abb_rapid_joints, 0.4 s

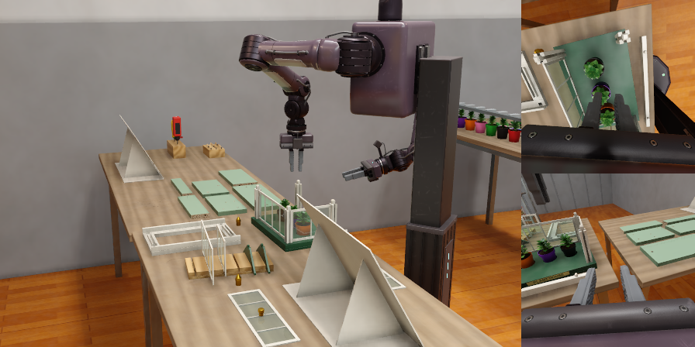R joints 6 70 -99 93 64 23 56, 294 -278 140, 78 57 -26, 59 -81 0, 34. L joints 92 5 -116 99 -64 -2 128, 377 -26 217, 0 0 -100, -81 -58 0, 18. Torso joints 922. Base. Camera -582 1760 732, 51 -82 -26, -85 -52 -1
T_ROB_R: MoveAbsJ [6.1,69.7,-99.1,92.5,63.5,23.1,56.2], vmax, fine, tool0;
T_ROB_R: g_MoveTo 34.2;
T_ROB_L: MoveAbsJ [92.1,5.2,-115.7,98.6,-64.5,-1.8,128.3], vmax, fine, tool0;
T_ROB_L: g_MoveTo 17.6;
Set_torso [922.1];
Set_base [0.0,0.0,0.0];

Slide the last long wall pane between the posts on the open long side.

T_ROB_R: MoveAbsJ [6.0,69.7,-99.0,92.4,63.5,23.2,56.4], vmax, fine, tool0;
T_ROB_L: MoveAbsJ [98.0,22.2,-117.3,113.6,-64.9,-2.8,126.3], vmax, fine, tool0;
T_ROB_L: g_MoveTo 26.4;
Set_base [-0.1,0.1,0.0];
